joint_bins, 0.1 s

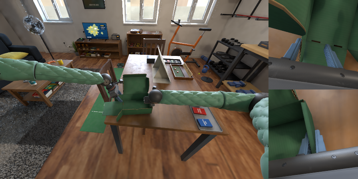R joints 70 47 -93 124 -144 76 -98, 695 -125 35, 54 4 -84, 5 -100 -1, 12. L joints 98 45 -120 112 97 -41 -26, 716 109 65, 6 -43 -90, -100 -8 -3, 59. Torso joints 624. Base. Head 0 40. Camera 149 0 642, 76 0 -65, 0 -100 0

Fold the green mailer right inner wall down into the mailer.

128 128 128 128 128 128 128 21 133 129 126 136 124 123 146 69 129 128 128 128 128 128
